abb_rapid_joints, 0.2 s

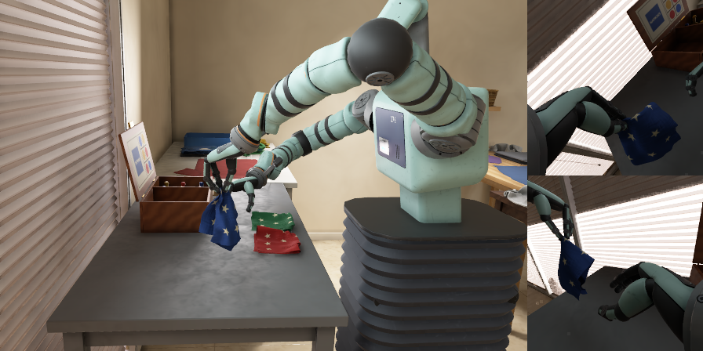R joints 47 54 -57 116 31 -29 105, 485 -32 136, 0 80 -59, 98 11 15, 35, tips 13 15 105, 18 63 105, 3 63 105. L joints 116 66 -108 115 79 -48 94, 532 122 233, -1 -16 -99, -98 19 -2, 0, tips 13 -30 105, 19 -42 105, 4 -44 105. Torso joints 216. Base. Camera 520 1014 478, -9 -97 -24, -100 8 3
T_ROB_R: MoveAbsJ [46.9,54.1,-56.8,115.8,31.3,-28.8,105.1], vmax, fine, tool0;
T_ROB_R: g_MoveTo 35.2;
T_ROB_R: Set_thumb [12.7,15.4,104.5];
T_ROB_R: Set_index [17.8,63.1,105.1];
T_ROB_R: Set_middle [3.5,63.2,105.4];
T_ROB_L: MoveAbsJ [116.0,66.3,-107.9,115.5,78.5,-48.5,93.9], vmax, fine, tool0;
T_ROB_L: g_MoveTo 0.0;
T_ROB_L: Set_thumb [13.5,-30.5,105.1];
T_ROB_L: Set_index [19.3,-41.5,105.4];
T_ROB_L: Set_middle [4.2,-43.8,104.9];
Set_torso [216.4];
Set_base [0.0,0.0,0.0];

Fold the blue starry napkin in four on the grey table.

T_ROB_R: MoveAbsJ [44.5,53.5,-54.3,113.7,29.8,-21.3,104.2], vmax, fine, tool0;
T_ROB_R: g_MoveTo 35.8;
T_ROB_R: Set_thumb [12.8,15.2,104.5];
T_ROB_R: Set_middle [3.5,63.7,105.4];
T_ROB_L: MoveAbsJ [118.6,65.5,-108.0,115.0,81.9,-51.3,92.8], vmax, fine, tool0;
T_ROB_L: Set_thumb [15.3,-52.0,96.4];
T_ROB_L: Set_index [15.6,-27.0,98.8];
T_ROB_L: Set_middle [4.2,-38.2,102.1];
Set_base [-0.1,-0.1,0.0];
